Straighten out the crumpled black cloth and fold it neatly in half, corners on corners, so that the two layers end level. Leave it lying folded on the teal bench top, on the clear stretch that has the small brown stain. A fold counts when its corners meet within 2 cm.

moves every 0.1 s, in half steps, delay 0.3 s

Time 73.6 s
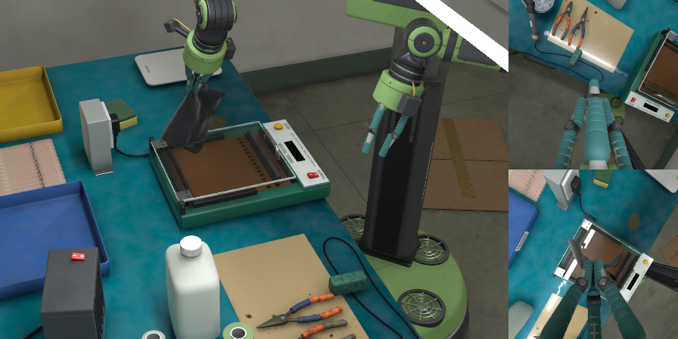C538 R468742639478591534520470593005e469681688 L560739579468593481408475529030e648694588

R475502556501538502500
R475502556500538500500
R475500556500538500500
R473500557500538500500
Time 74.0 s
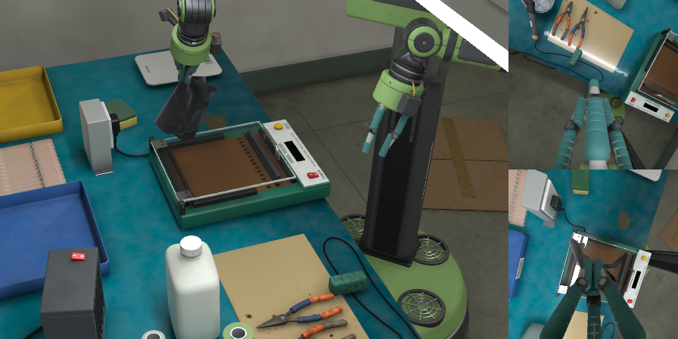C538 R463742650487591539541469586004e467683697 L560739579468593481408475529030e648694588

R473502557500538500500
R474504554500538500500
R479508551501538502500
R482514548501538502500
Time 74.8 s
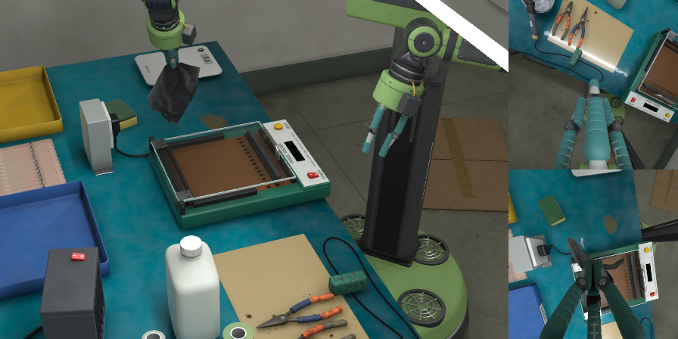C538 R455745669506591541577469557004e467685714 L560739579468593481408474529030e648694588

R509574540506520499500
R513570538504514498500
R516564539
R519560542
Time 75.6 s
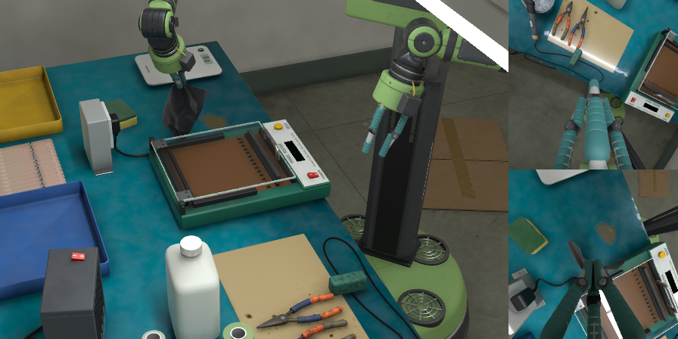C538 R459770686515589543585466540004e468690722 L560739579468593481408475529030e648694588

R535534554491500500500
R534534552487500497500
R534536552485500497500
R531538551485500497500
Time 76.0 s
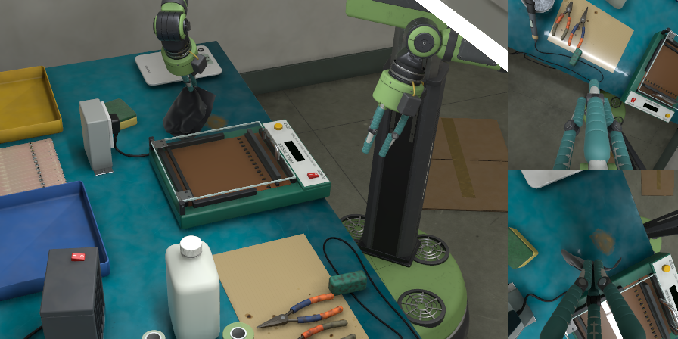C538 R465776695514591540585468541004e470690732 L560739579468593481408475529030e648694588

R530538550483500498500
R528536546481500498500e529490552
R527534544481500498500e528490551
R526534543481500498500e527490547
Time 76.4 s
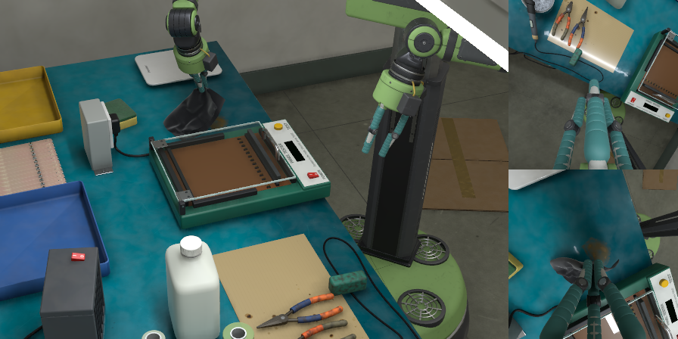C538 R471783705516594531585471545004e474688742 L560739579468593481408475529030e648694588

R524534542481500498500e525488539
R521530536484500499500e521490532
R515520524490500498500e514494522
hold
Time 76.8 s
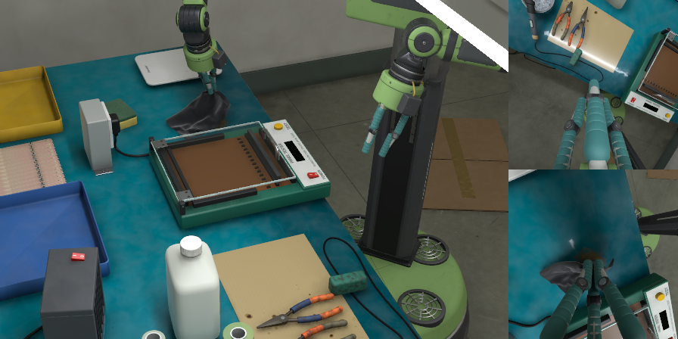C538 R476790713517597519584476548004e479686750 L560739579468593481408474529030e648694588

hold
R499500498500500500500
hold
R501500502498500501500
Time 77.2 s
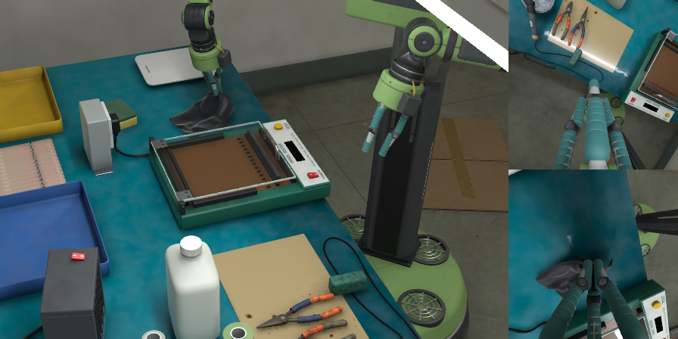C538 R478792716517597515584478549004e481685753 L560739579468593481408475529030e648694588

R505508509496504500500
R507518519491506500500
R510524524489508501500
R512526528488508502500e505484506
R514528527488508502500e497482495
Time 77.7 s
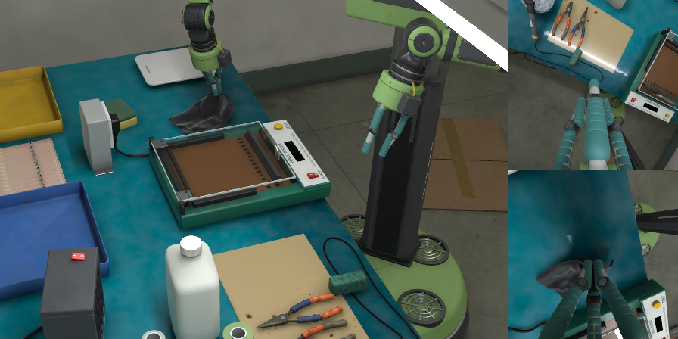C538 R478793717517598513585478549004e482685754 L560739579468593481408475529030e648694588

R514528527488508502500e493482490
R513528525488508504500e495494489
R512528523491508505500e492496488
R512528523491508505500e491500487
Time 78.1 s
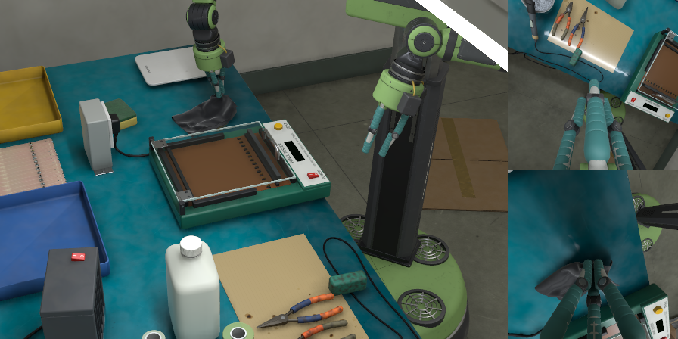C538 R481798722517598505587483546004e482683754 L560739579468593481408475529030e648694588

R512522519491508505500e489500483
R507516514
hold
hold
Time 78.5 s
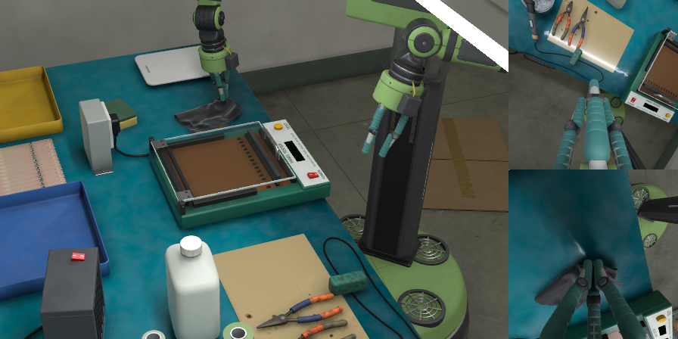C538 R483804726514599498590488542004e480682751 L560739579468593481408475529030e648694588

hold
R501504502501500502500
R502506499503500505515
R502504499
R499500498502502504519
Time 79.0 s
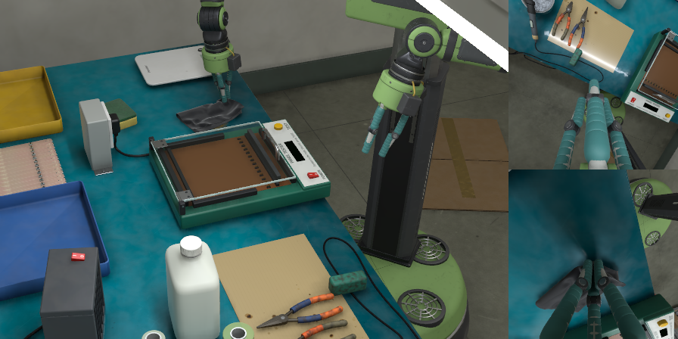C538 R484805727513599496591490541004e480682751 L560739579468593481408475529030e648694588

R499496503
R500492500
R500476500
R499460498500498500506
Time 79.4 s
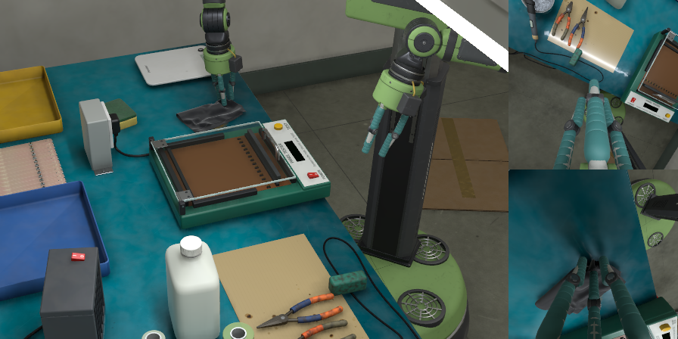C538 R484806727511599498591491541027e480682751 L560739579468593481408475529030e648694588

R498450496502494508500
R495450491502490517504
R492452484502486526500
R488456481503482532504
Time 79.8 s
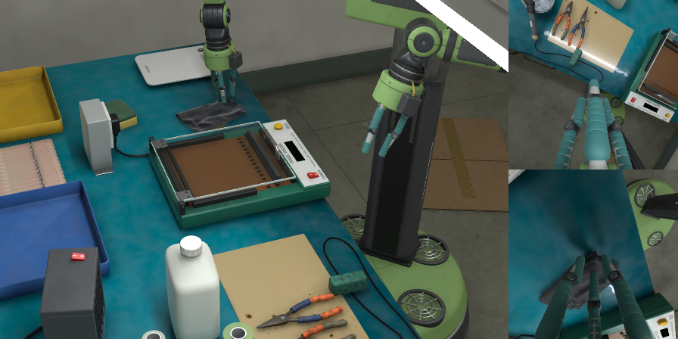C538 R484801727510599498591492541033e483678755 L560739579468593481408475529030e648694588

R487458480504482534500
R485462481503482532500e537508537
R489468483503486528500e533512533
R491476487502490521500e528514528
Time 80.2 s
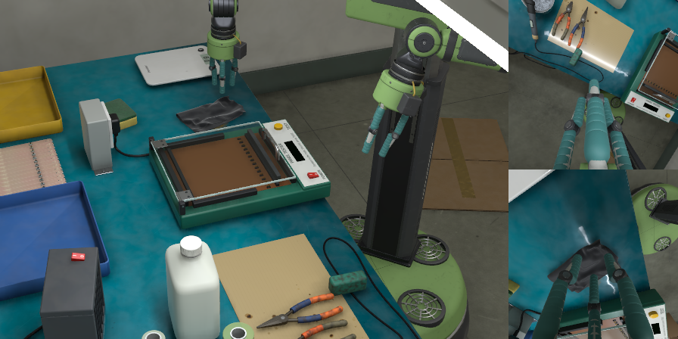C538 R482792724494600500587506550042e490675761 L560739579468593481408475529030e648694588

R496488493500494513500e514506515
R498494496500498504503e505500506
Re501498502
hold
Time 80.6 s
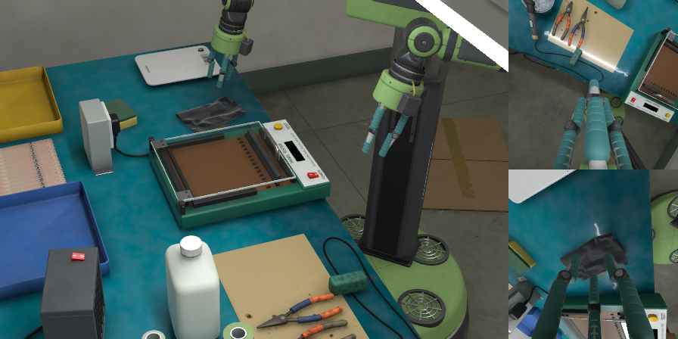C538 R480786721477597500580519557042e495677766 L560739579468593481408475529030e648694588

hold
hold
hold
R503512505497504495497
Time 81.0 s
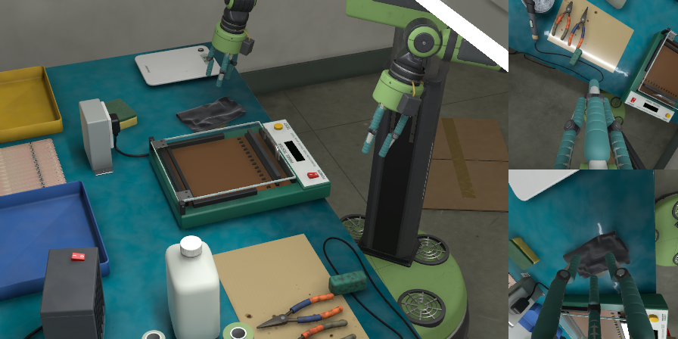C538 R480786721476597500580519557045e495677767 L560739579468593481408475529030e648694588

R507524510495508489500e505512504
R509532513493514486496e510518511
R511532512493516486494e510520511
R512534514494516483500e502516504
R514534513494516483497
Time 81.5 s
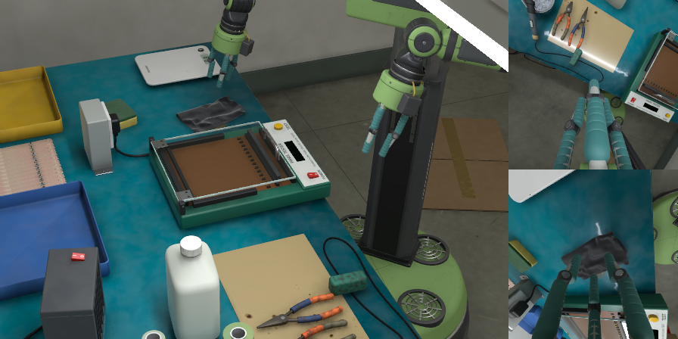C538 R481788722480598499582517554039e496679767 L560739579468593481408475529030e648694588

R512534514494516483500
R512534514494516483500
R511530512494514485500
R509524509495510489500
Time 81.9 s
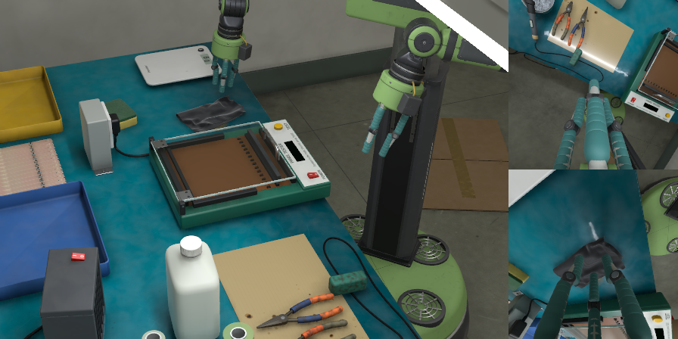C538 R483795725490599496589511544033e496682767 L560739579468593481408475529030e648694588

R505514506496506493500
hold
hold
hold
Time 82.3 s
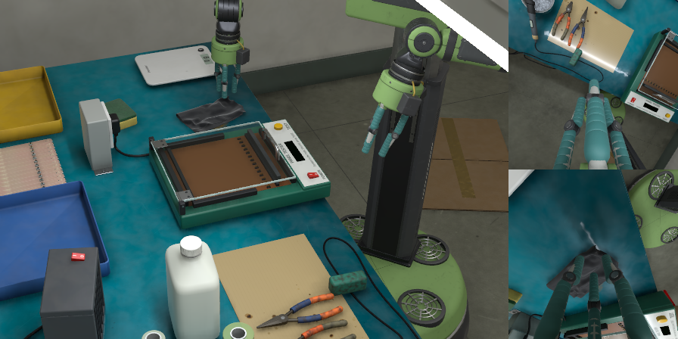C538 R485800727498600493593504537033e493683765 L560739579468593481408475529030e648694588

R499516503
R498530505503500501500
R497536504e470520473
R498528501e458506458
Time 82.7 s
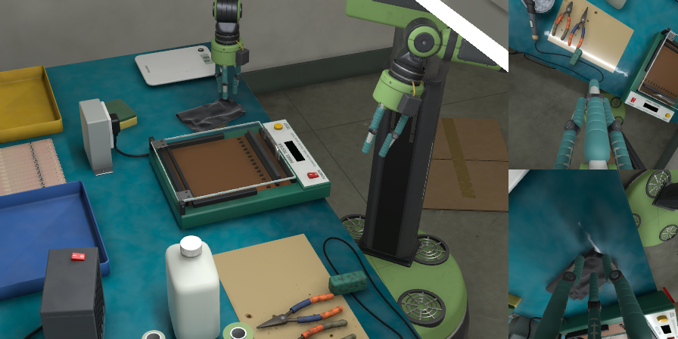C538 R485800727499600493593503536033e493683765 L560739579468593481408475529030e648694588

R502518499e463498463
hold
hold
hold
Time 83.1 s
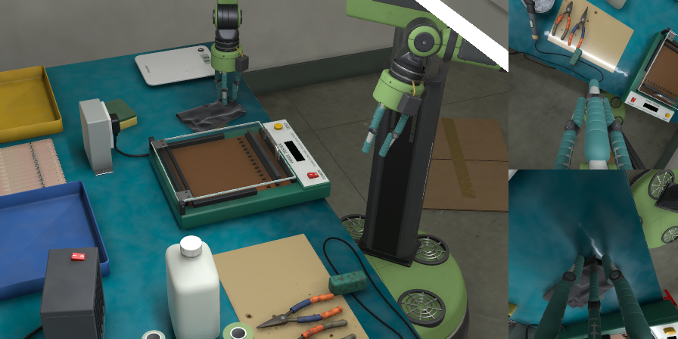C538 R485806728499600494593503536033e487685759 L560739579468593481408475529030e648694588

hold
hold
R500502500
R500502500
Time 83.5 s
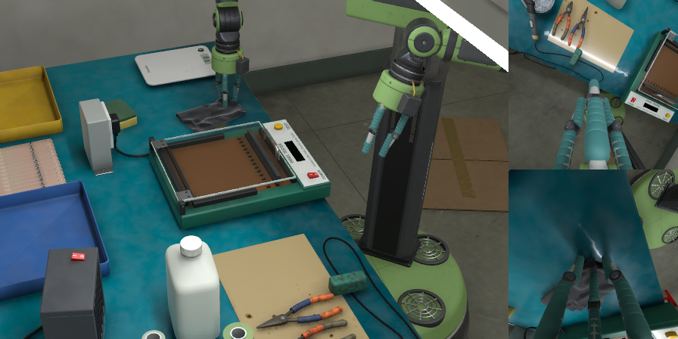C538 R485807728499600494593503536033e486685758 L560739579468593481408475529030e648694588

R498502501
hold
hold
hold
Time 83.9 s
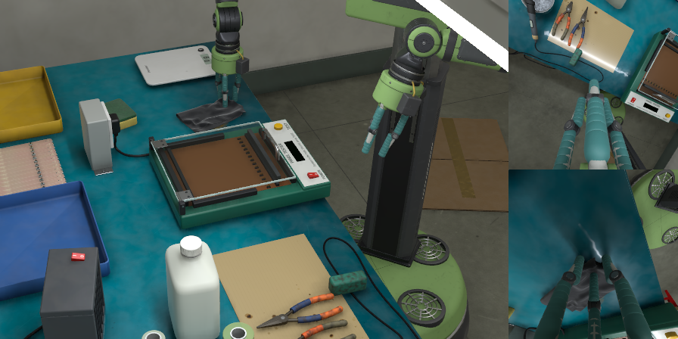C538 R485807728499600494593503536033e486686758 L560739579468593481408475529030e648694588

R502490499500504496467
R503482501500506491500
R502474499497504486500
R498472496494502485500
R495472494494498483500
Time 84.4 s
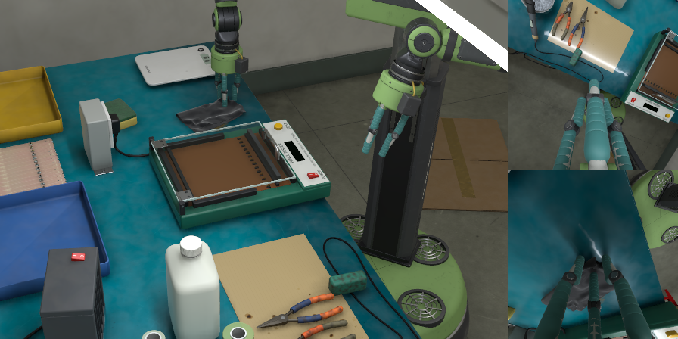C538 R485806728501600494594501534016e485684758 L560739579468593481408475529030e648694588

R491472491492496484500
R487474493491496487500
R486474491488496486500e500478496
R487474493488496486500e510488511
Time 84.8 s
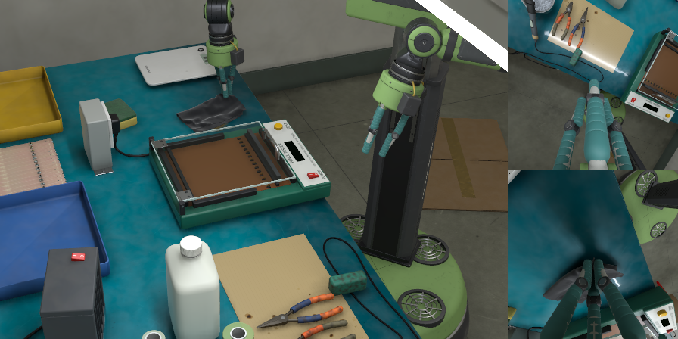C538 R484800727511599490593493535005e482677752 L560739579468593481408475529030e648694588

R491474491487496484500e518494522
R495480491
R499490494495498494500
hold
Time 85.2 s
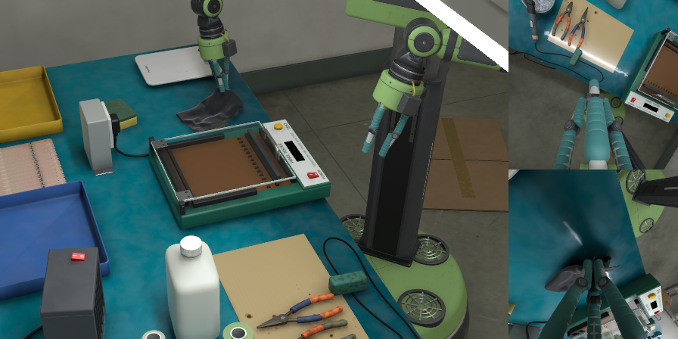C538 R482795726520597484592487538005e483674753 L560739579468593481408475529030e648694588

hold
R500500500
hold
R498498501
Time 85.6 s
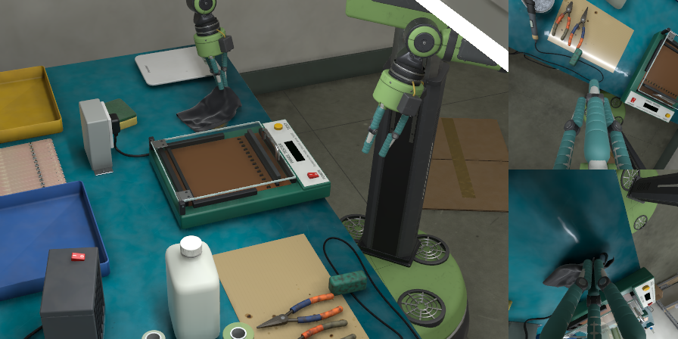C538 R482794725523596482591486539005e484674755 L560739579468593481408475529030e648694588

R490490503
R481478503499500498500
R473470505
R471468504496500497500
R479478504
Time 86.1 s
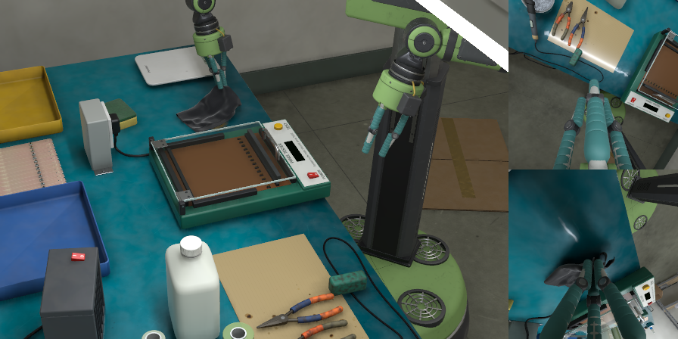C538 R480792725523596482591486539005e485673755 L560739579468593481408475529030e648694588

hold
hold
hold
hold
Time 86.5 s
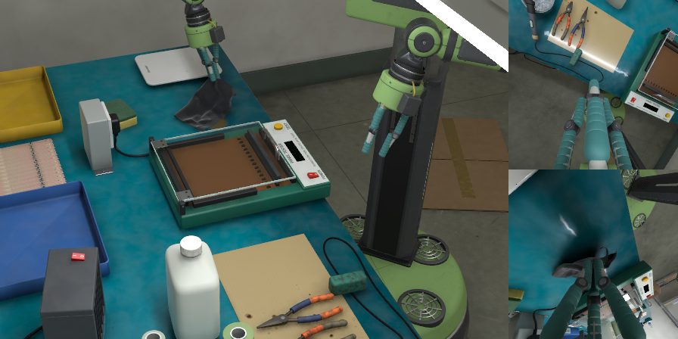C538 R476788726524595480591485539005e487672758 L560739579468593481408475529030e648694588

R500500500
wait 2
R500498500 L500496500
R500486500e501486502 L500486500e500486500
R500470500e501470502 L500470500e500468500
R500454500e501454502 L500454500e500454500
